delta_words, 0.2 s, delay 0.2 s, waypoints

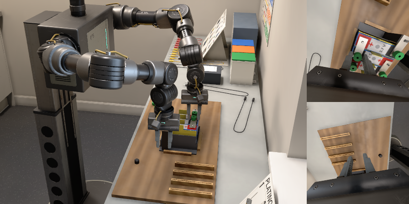R 33 821 1190, 0 100 0, -99 0 12, 31. L 169 863 1457, 0 100 0, -100 1 7, 31. Base. Camera 1009, 0 48 88, 100 1 0

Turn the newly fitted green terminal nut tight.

R away 1 tipaway 0 L right 2 away 1 ccw 57 B500500500
